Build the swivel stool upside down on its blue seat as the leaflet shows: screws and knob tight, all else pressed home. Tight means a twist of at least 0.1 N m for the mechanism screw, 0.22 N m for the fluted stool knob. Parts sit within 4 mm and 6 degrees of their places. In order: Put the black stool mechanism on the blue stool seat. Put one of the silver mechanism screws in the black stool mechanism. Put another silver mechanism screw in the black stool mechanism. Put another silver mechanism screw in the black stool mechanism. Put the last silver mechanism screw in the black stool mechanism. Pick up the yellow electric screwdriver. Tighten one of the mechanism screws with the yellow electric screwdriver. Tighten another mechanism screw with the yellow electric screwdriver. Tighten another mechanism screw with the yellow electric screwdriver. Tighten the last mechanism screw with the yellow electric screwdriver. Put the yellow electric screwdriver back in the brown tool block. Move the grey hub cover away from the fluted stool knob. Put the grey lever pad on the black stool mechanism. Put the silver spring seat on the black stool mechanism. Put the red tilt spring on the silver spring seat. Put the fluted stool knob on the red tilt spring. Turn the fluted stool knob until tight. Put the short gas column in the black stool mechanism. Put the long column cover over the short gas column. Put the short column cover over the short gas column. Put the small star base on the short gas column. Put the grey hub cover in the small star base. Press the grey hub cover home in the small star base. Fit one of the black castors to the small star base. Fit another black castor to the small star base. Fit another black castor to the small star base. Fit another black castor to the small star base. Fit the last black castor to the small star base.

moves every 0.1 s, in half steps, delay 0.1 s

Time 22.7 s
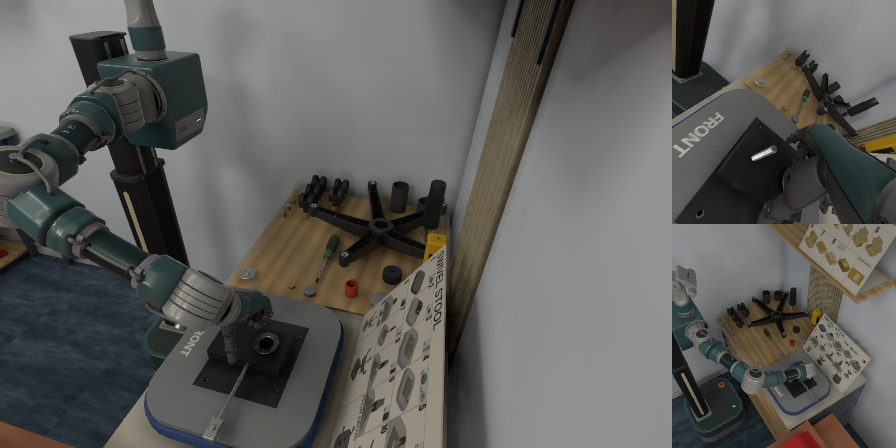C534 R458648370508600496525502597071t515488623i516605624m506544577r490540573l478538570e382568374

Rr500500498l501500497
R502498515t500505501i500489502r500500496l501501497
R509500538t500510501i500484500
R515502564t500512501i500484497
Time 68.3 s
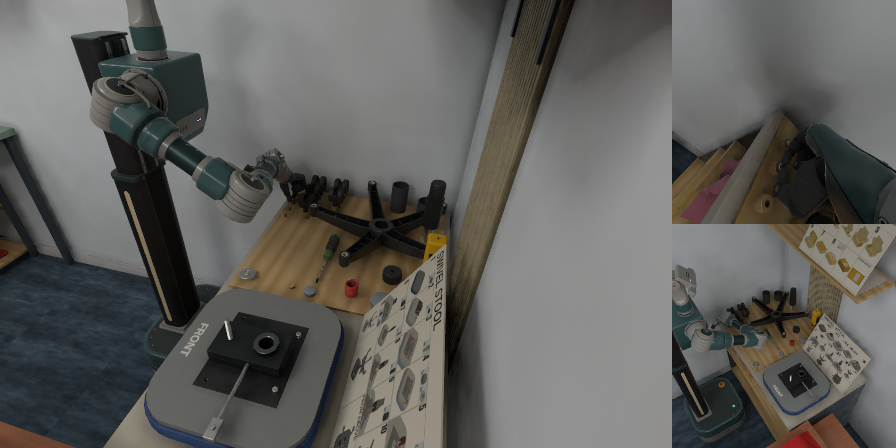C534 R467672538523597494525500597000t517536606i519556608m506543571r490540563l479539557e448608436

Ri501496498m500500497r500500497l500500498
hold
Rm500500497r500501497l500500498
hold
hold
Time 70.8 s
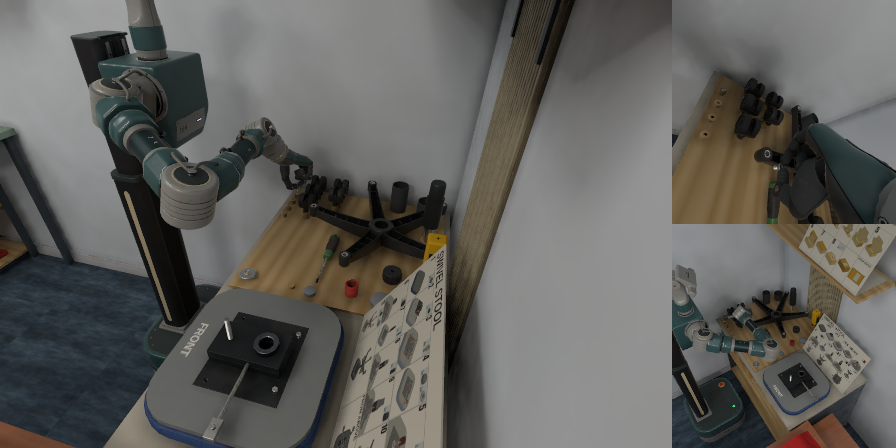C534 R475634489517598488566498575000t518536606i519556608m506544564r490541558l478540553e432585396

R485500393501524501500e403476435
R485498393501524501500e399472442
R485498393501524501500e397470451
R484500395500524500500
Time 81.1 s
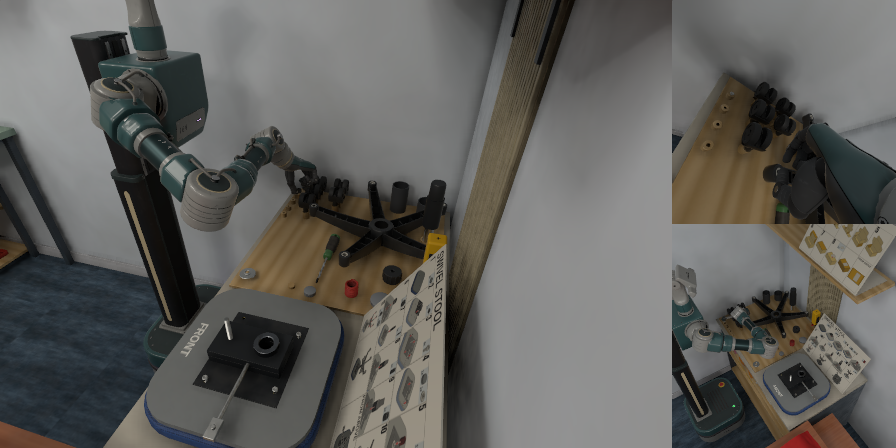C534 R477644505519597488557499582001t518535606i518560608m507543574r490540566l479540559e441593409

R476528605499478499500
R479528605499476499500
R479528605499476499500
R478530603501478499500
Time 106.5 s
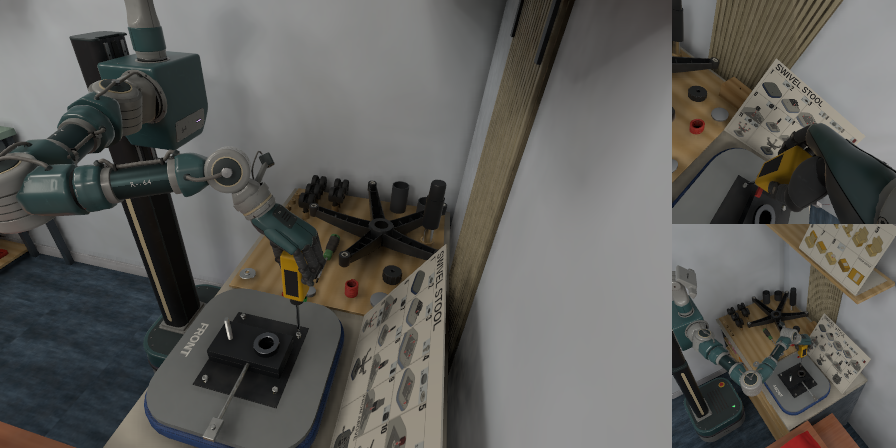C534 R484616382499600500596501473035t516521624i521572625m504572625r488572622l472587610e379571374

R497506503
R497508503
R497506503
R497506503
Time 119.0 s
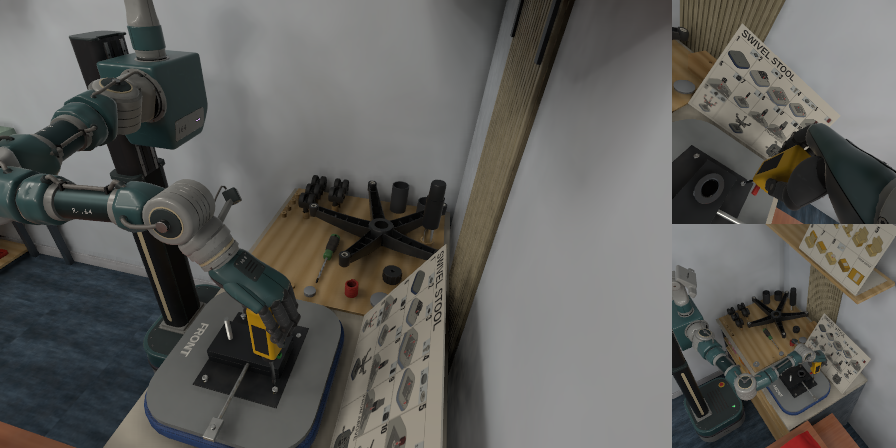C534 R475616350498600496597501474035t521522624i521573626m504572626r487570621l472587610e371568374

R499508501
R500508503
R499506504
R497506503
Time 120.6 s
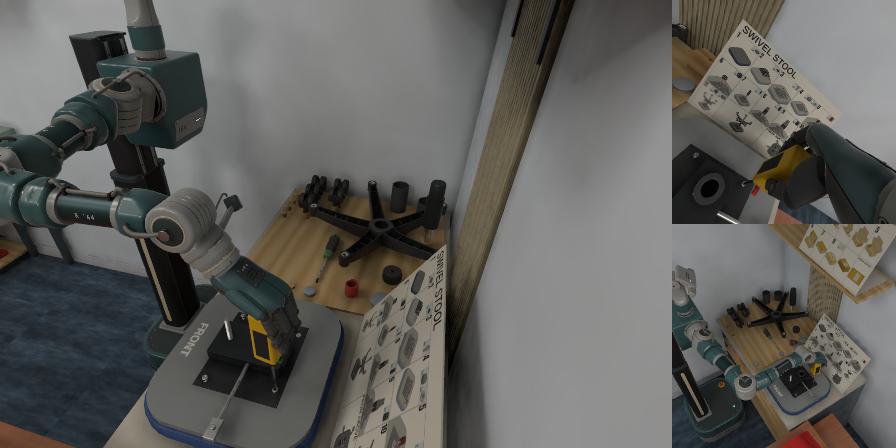C534 R475619350499600496597500474035t522522624i521573625m504572625r487569621l472587610e371569374

hold
hold
R497508503
hold
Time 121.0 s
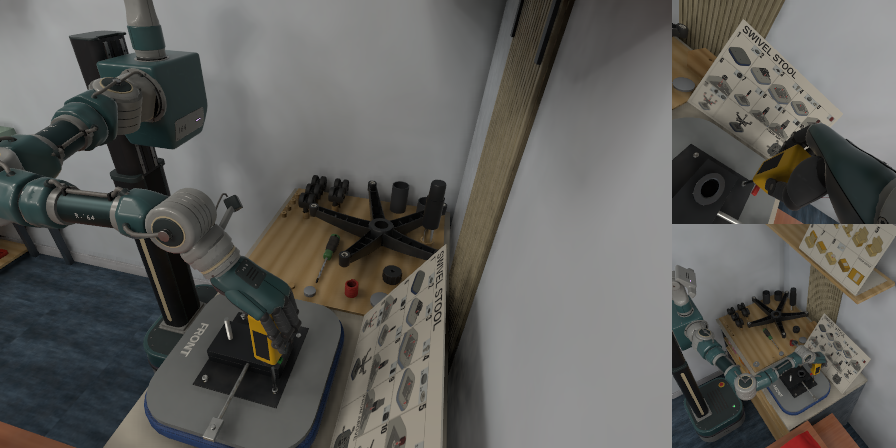C534 R475619350499600496597500474035t522522624i521573625m504572625r487569621l472587610e371569374

hold
R497508503
hold
hold
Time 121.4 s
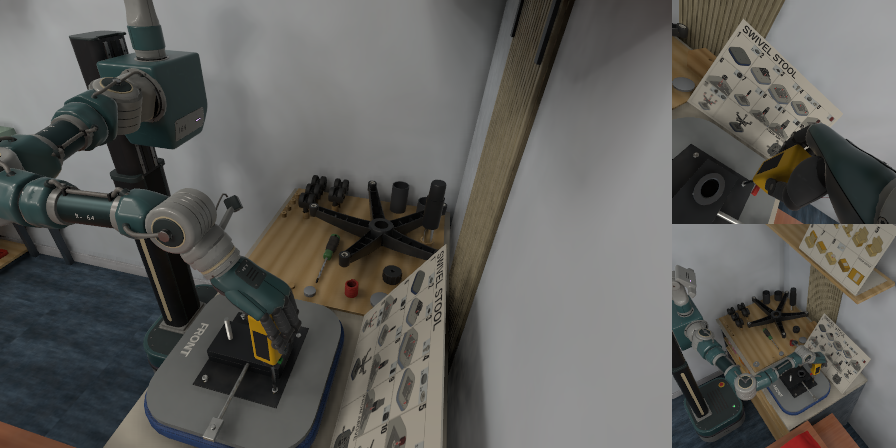C534 R475620350499600496597500474035t522522624i521573625m504572625r487569621l472587610e371569374

R497508503
hold
hold
R497510503
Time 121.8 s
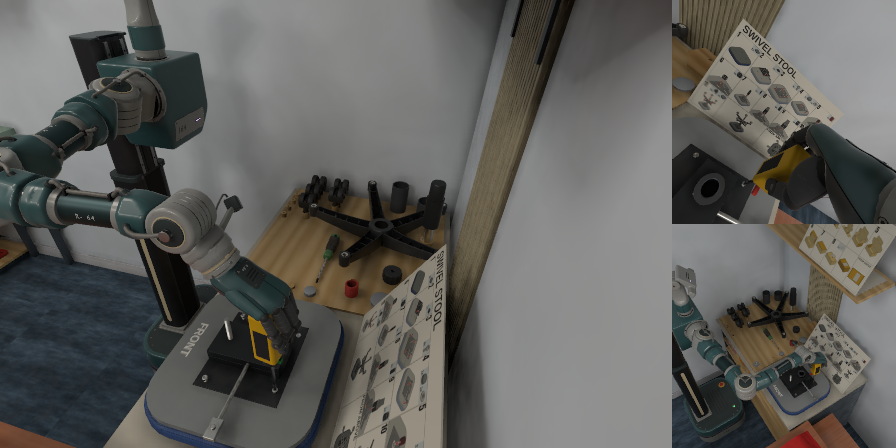C534 R475620350499600496597500474035t522522624i521573625m504572625r487569621l472587610e371569374

hold
R497508503
hold
hold
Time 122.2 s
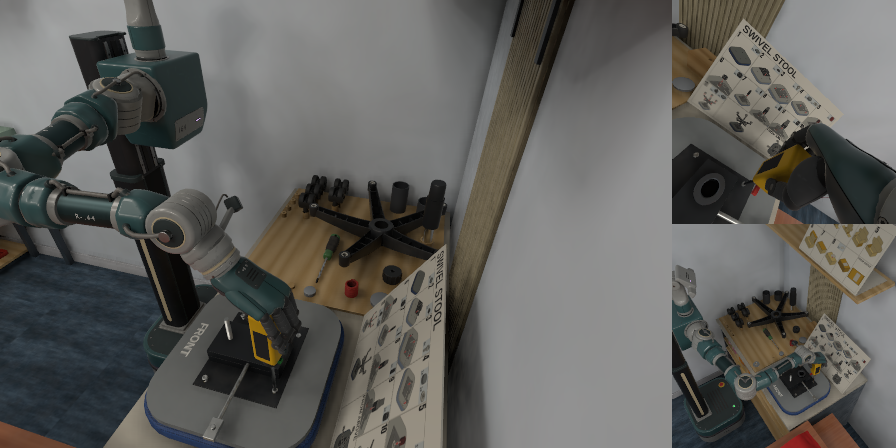C534 R475620350499600496597500474035t522522624i521573625m504572625r487569621l472587610e371569374

hold
hold
R497508503
hold
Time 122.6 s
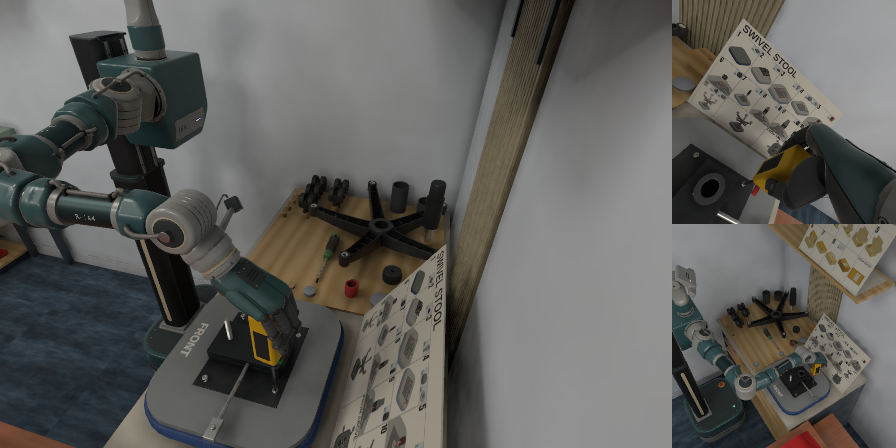C534 R475620350499600496597500474035t522522624i521573625m504572625r487569621l472587610e371569374

hold
R497508503
hold
hold
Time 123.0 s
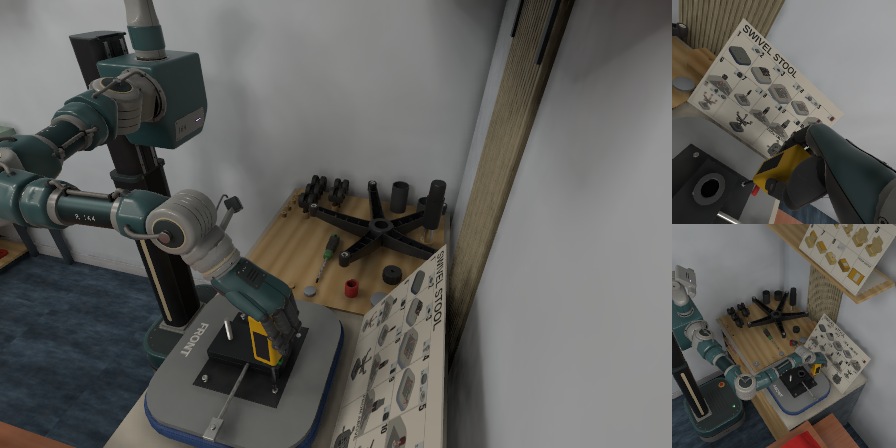C534 R475620350499600496597500474035t522522624i521573625m504572625r487569621l472587610e371569374

R497510503
hold
hold
R496508502
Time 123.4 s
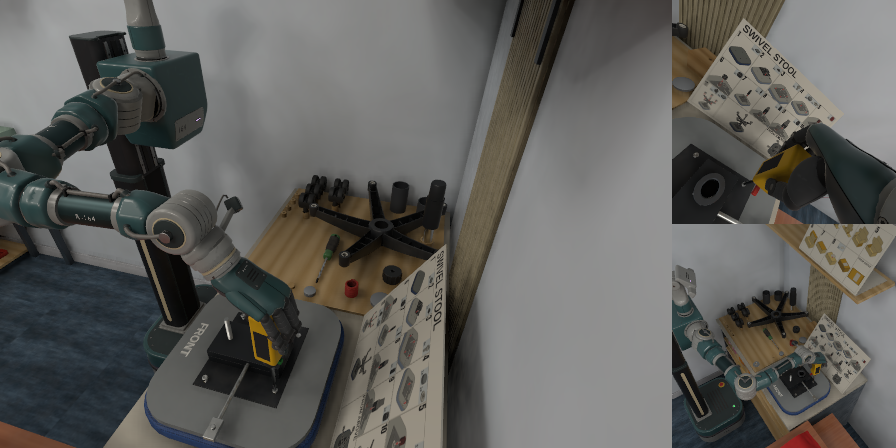C534 R475620350499600496597500474035t522522624i521573625m504572625r487569621l472587610e371569374

hold
hold
R497508503
hold
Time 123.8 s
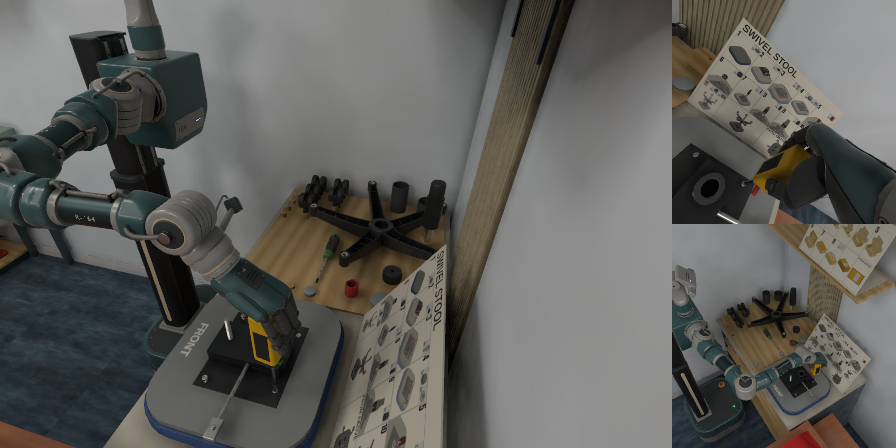C534 R475620350499600496597500474035t522522624i521573625m504572625r487569621l472587610e371569375

hold
hold
R497508503
hold
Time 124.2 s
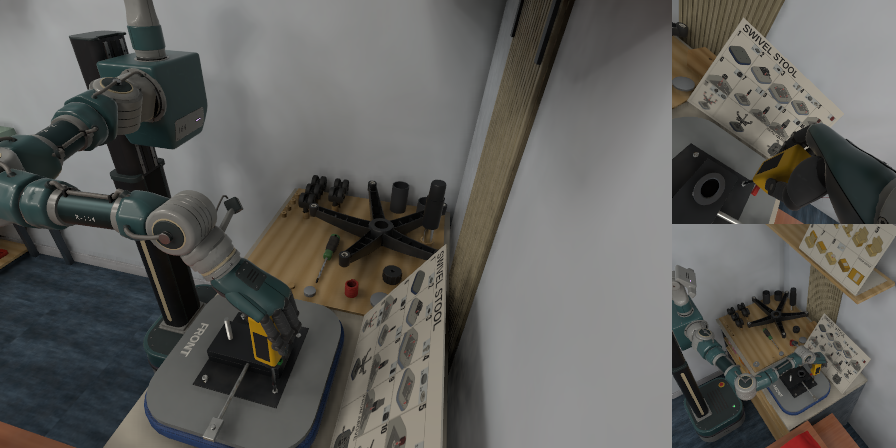C534 R475620350499600496597500474035t522522624i521573625m504572625r487569621l472587610e371569374

R496510504
hold
R497508503
hold
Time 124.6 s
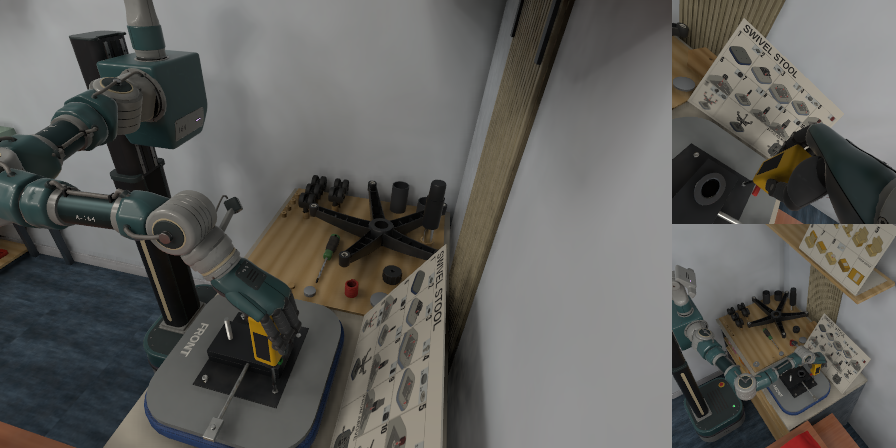C534 R475620350499600496597500475035t521522624i521573625m504572625r487570621l472587610e371569375

hold
hold
hold
Ri499479494m500489497r501493498
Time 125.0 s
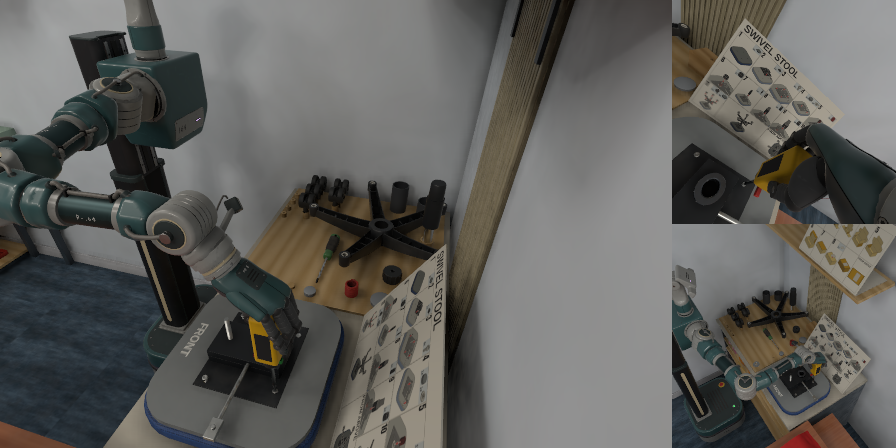C534 R475620350499600496597500475035t517521624i521572625m504572625r487571621l472587610e371569374

Rt507539486i499481495
R496502499t512540485i498483495r501492498
R496496499499500501500t517542485i498485496m499489497r501492498
R497490497499492501500t520542484i498486496r500492498
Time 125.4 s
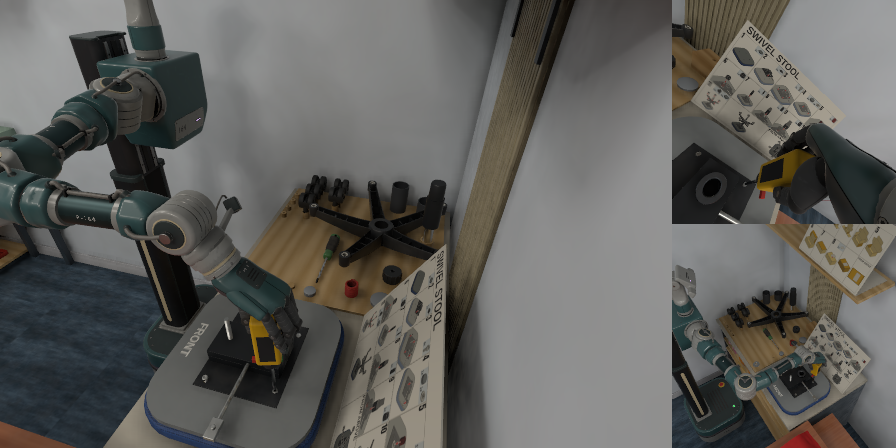C534 R475620351499600496597500477036t507519624i521568625m505572626r488574621l472587610e371569375

R496488499500484500500t521542484
R497488500500480500500t520543483
R496488502500480500500
R497488503499480499500t517542483i498482494m499488496
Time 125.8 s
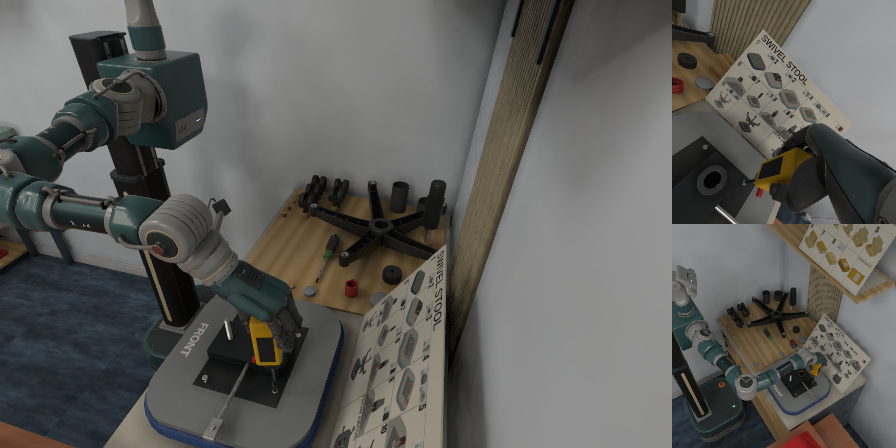C534 R475620350499600497599501489036t514520624i521570625m505573626r487573621l472587610e372569374

R497488506499480499500
R497486506500480500500
R497486506500480500500t512539484i499478494r501493498
R496484504500480500500
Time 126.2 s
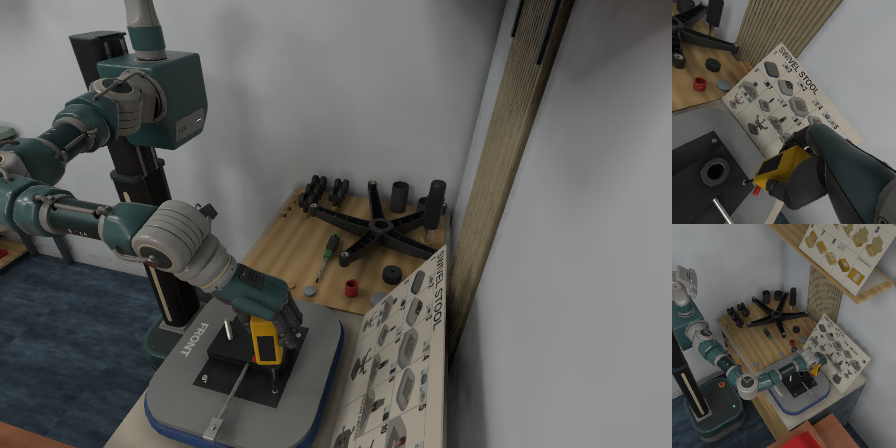C534 R474620350499600497600501509035t521522624i520573625m504573626r487571621l472587610e373570374

R496484504499484499500
Rt506537484i500476493
R497484506500500500500
hold
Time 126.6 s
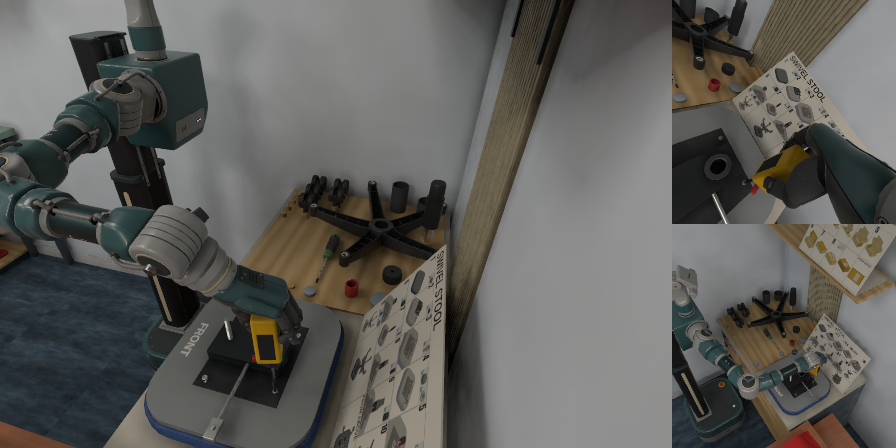C534 R474620350500600496598501520034t525523624i519573626m503572626r487569620l472587610e374570374

Rt495537485i501476493m501489496r501497500
hold
hold
hold
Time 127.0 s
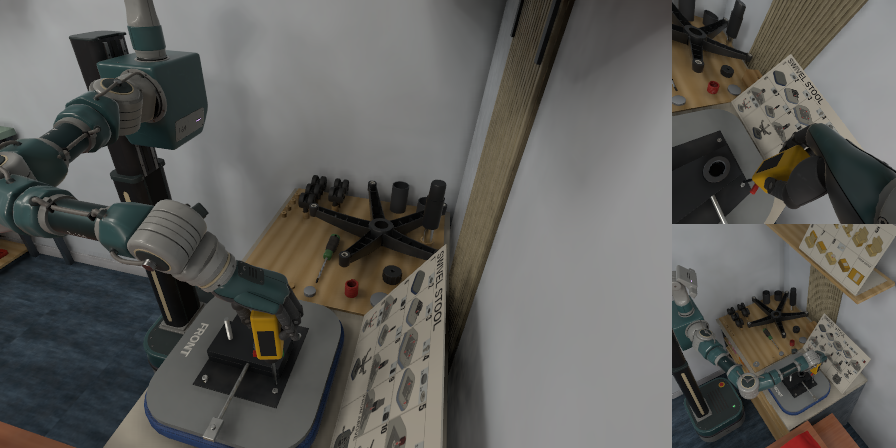C534 R474617351501600497598500520034t523523624i520574626m504572626r488569621l472587610e374570374

hold
hold
R499500501
R497500503
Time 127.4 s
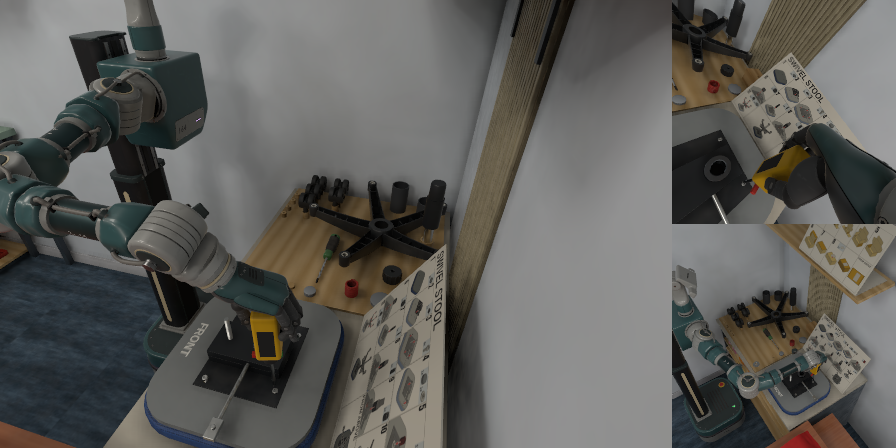C534 R474618350500600497598501519034t523523624i520574626m504572626r488570621l472587610e375570374

R497502503
hold
hold
hold
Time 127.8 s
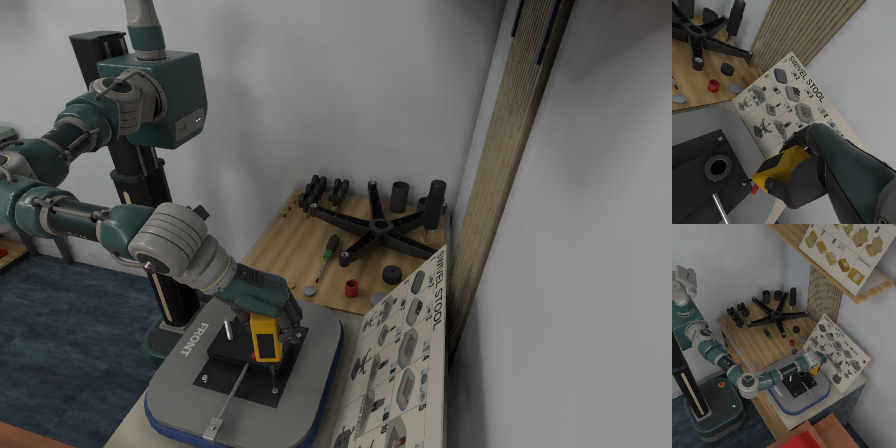C534 R474619350499600497598501519034t523523624i520574626m504572626r488570621l472587610e375570374

R499492504
R499490504t499537485r500495499
R499490501499496499500
R497490503500490500500
R497492503500486500500
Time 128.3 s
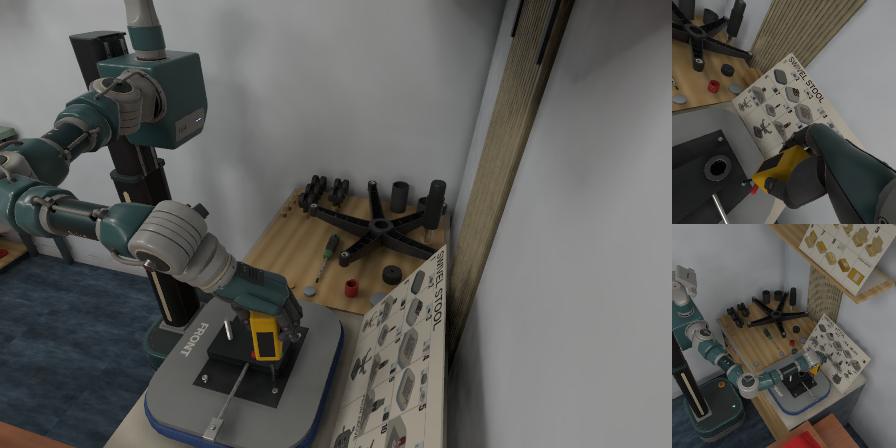C534 R474618350500600496598501520034t523523624i520574626m504572626r487569621l472587610e375570374

R499496504500486500500
R499496504500486500500
R497494503500486500500
R497492500500488500500
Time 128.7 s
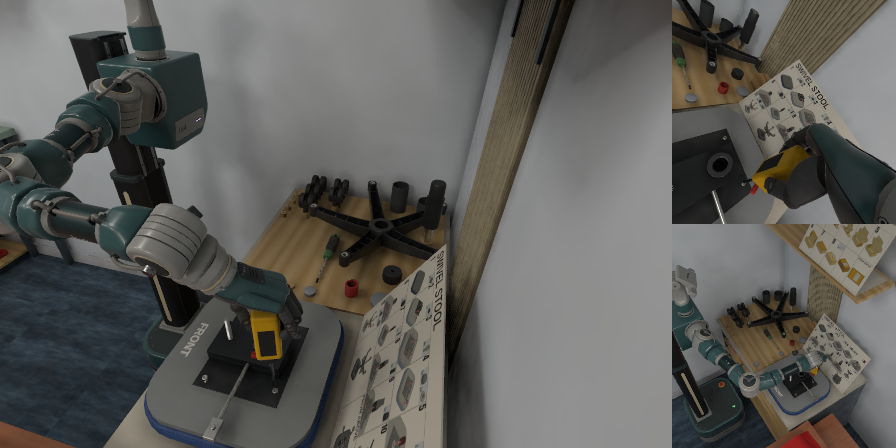C534 R474618350500600497596501529034t523523624i520574626m504572626r487569621l472587610e377571374

R497494503500488500500
R499494504500486500500
R499494504500488500500
R497494503500492500500
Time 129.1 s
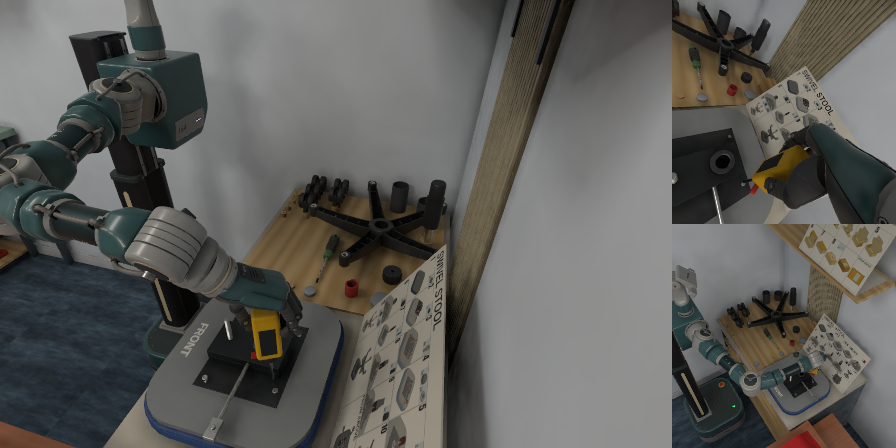C534 R474617350500600497592501539034t523523624i520574626m504572626r487569621l472587610e379571374

hold
hold
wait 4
R499494504
R499492504
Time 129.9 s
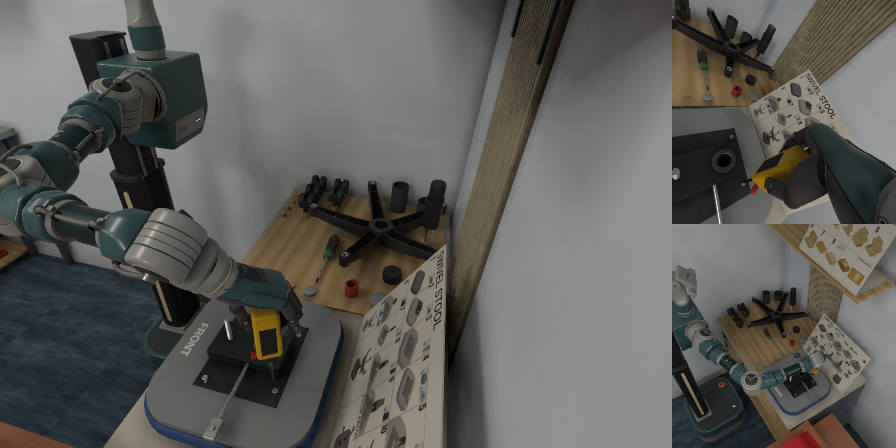C534 R474617350500600497591501543034t523523624i520574626m504572626r487569621l472587610e380572374

hold
hold
hold
R500472503499500499500
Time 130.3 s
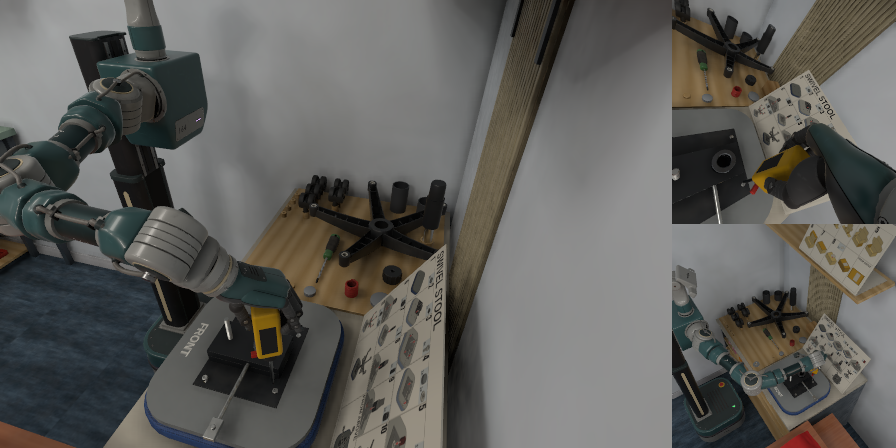C534 R474617350500600497591501542034t523523624i520574626m504572626r487569621l472587610e380572374

R496446504499502499500
R483428507499510499500
R465430509499520499500
R450454511499530499500
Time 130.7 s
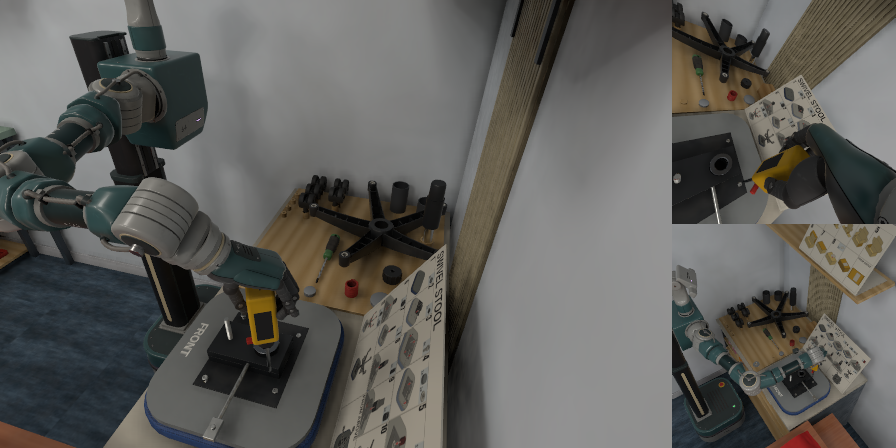C534 R472606351501600496593501538034t523523624i520574626m504572626r487569621l472587610e378570374

R438484512499536499500
R434500514500538500500
R433502512500540500500
R434502514500540500500e418470523
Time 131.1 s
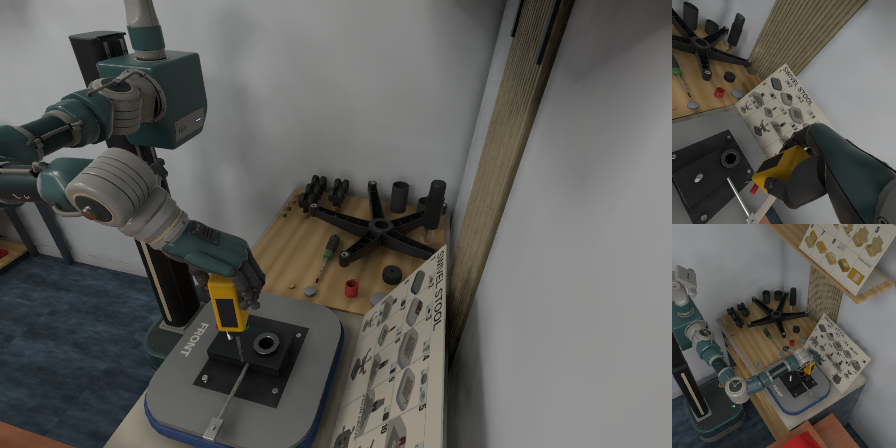C534 R459603353500600495599501512034t524523624i520574626m504572626r487569621l472587610e361564376

R434502514499540501500e426474525
R436504512499538501500e432476528
R441512512500534500500
R457532510500524500500
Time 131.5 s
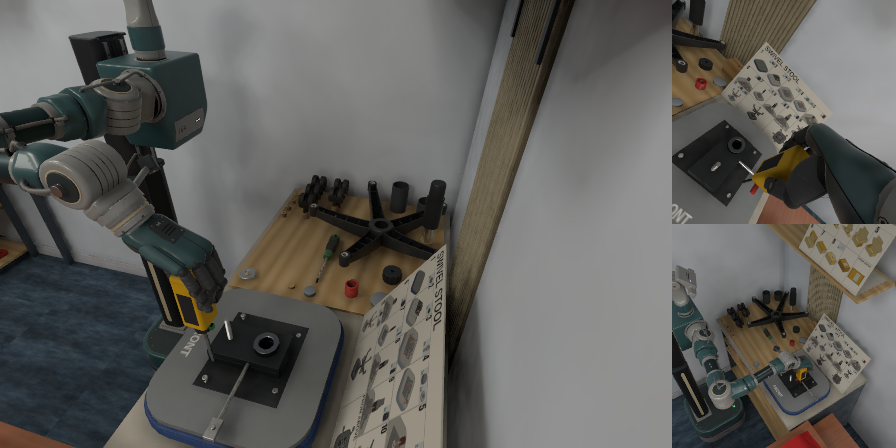C534 R446604355498600495599501483034t524523624i520574626m504572626r487569621l472587610e345557382

R476546506499514501500
R489546503499506501500t500537485r501495499
R496534502
R499516501
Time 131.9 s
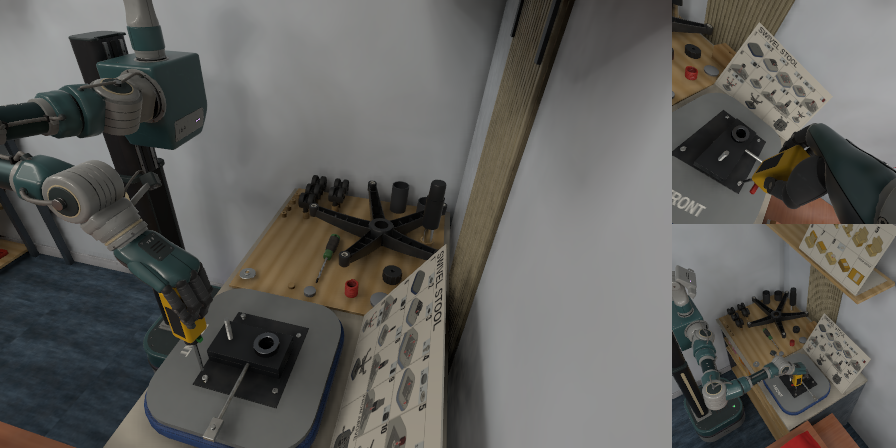C534 R441613356498600495597501474034t524523624i520574626m504571626r487569621l472587610e339554385

R499504504
hold
hold
hold
Rt497537485r501495499
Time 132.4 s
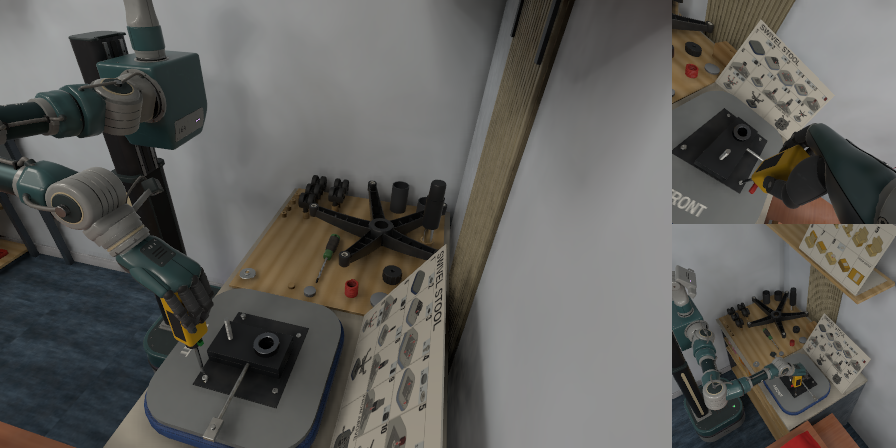C534 R441615356498600495597501474034t525523624i520574626m504571626r488568621l472587610e339554385

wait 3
R500498503
R501502501
R501508501
R499508501t496537485m500490497
R497508503500502500500
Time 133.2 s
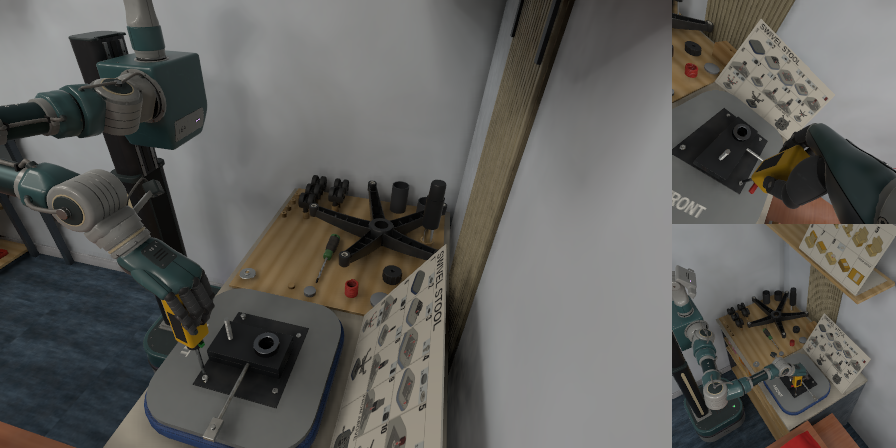C534 R441616355498600494597501474034t525523624i520574626m504571626r488568621l472587610e340554384

R497506503
R499508504
R500508503
R500508503
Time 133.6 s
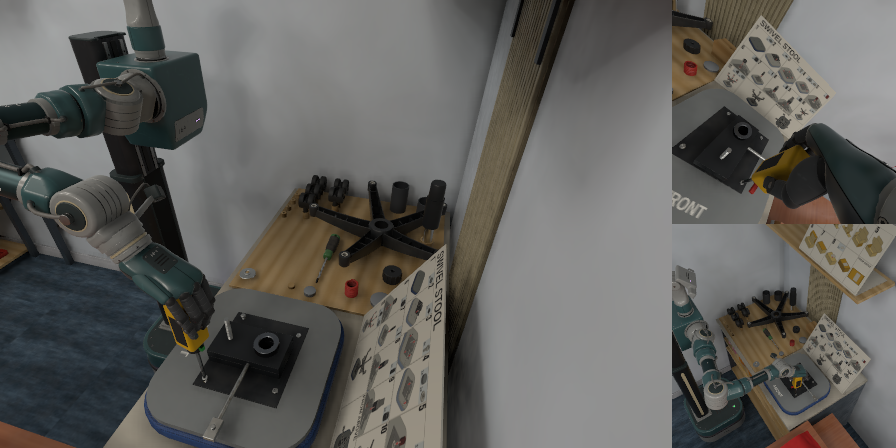C534 R441619355498600495596501474034t525523624i519573626m503571626r488568621l472587610e340554384

R499510501
hold
hold
Rt495536485r500494498
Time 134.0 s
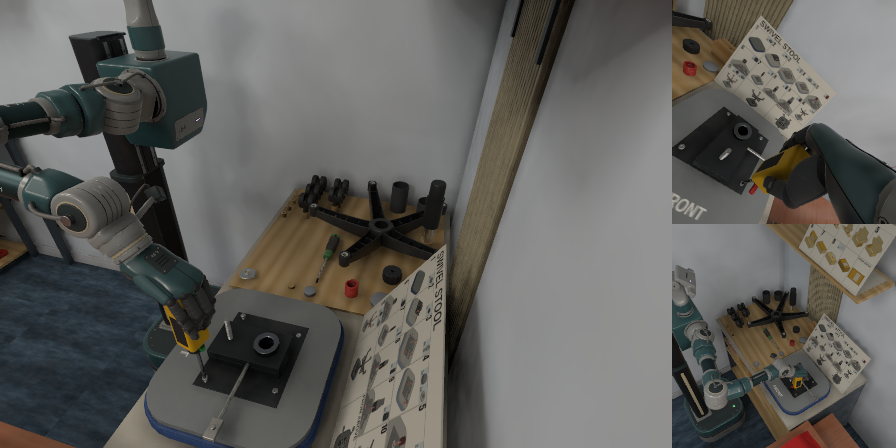C534 R441619355498600494596500474034t525523624i519574626m503571626r488568621l472587610e340554384

R497508503
hold
hold
hold
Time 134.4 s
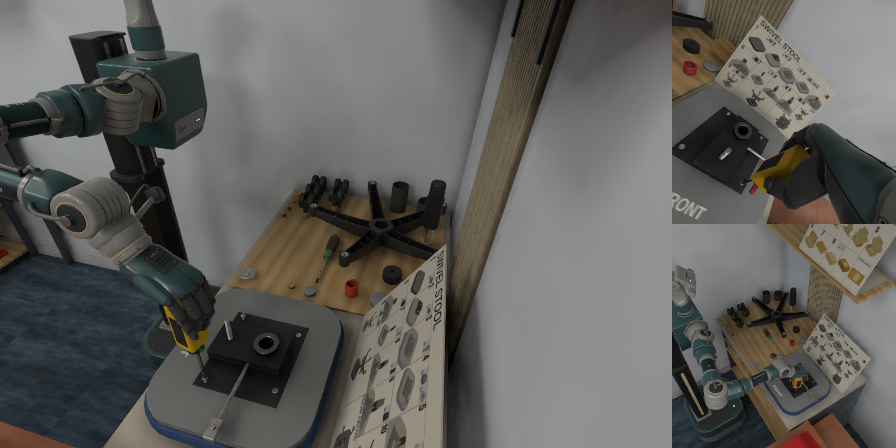C534 R441619355498600495596500474034t525523624i519573626m503571626r487567621l472587610e340554384

hold
hold
hold
hold
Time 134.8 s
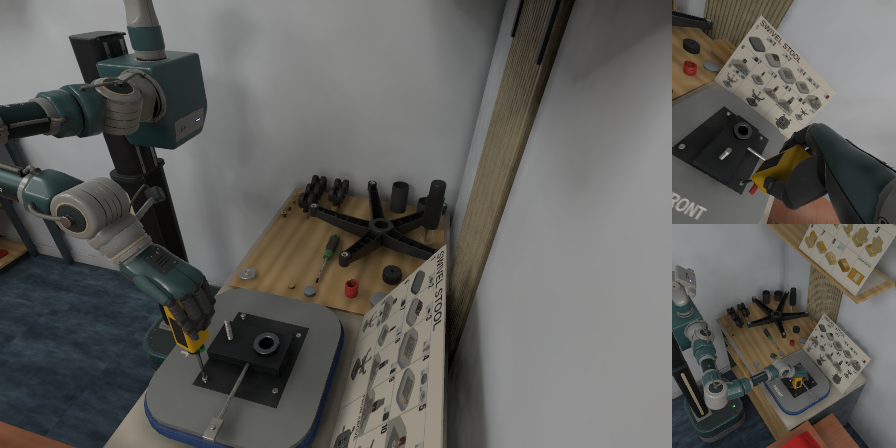C534 R441619355498600495596500474034t525523624i519573626m503571626r487567621l472587610e340554384

R499508504
hold
hold
R499508501t494536486m501491497
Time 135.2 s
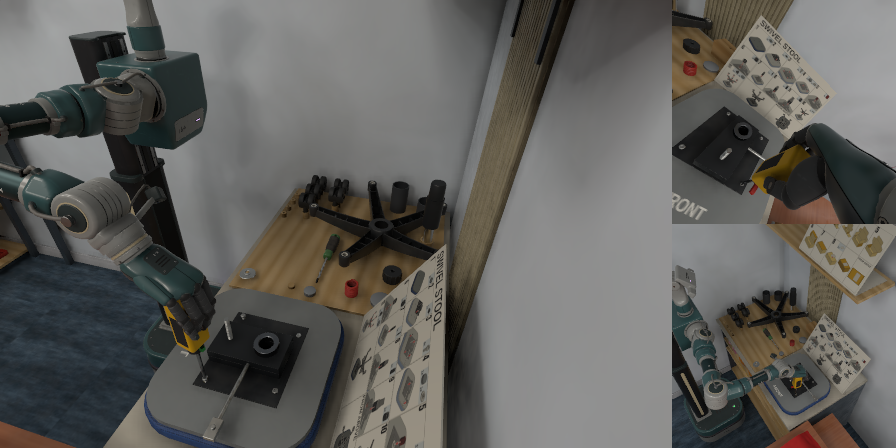C534 R441619356498600495596500474034t525523624i519573626m503571626r487567621l472587610e340554384

hold
hold
hold
R497508503
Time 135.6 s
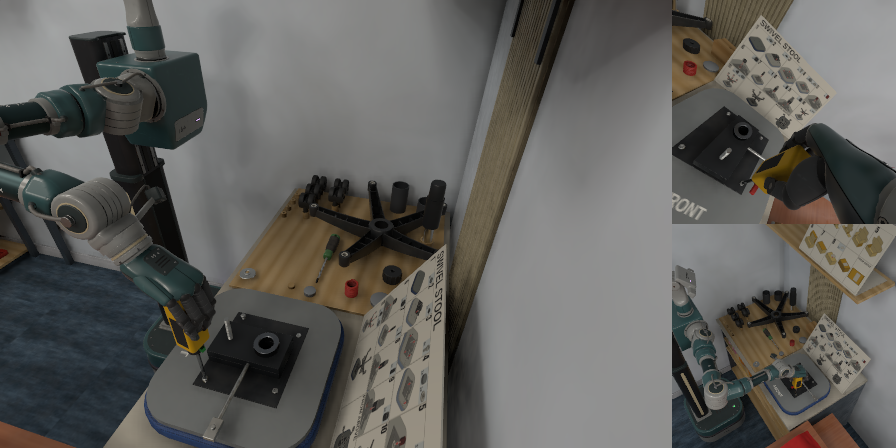C534 R441619355498600495596500474034t524523624i519573626m503571626r487568621l472587610e340554384

hold
hold
hold
hold
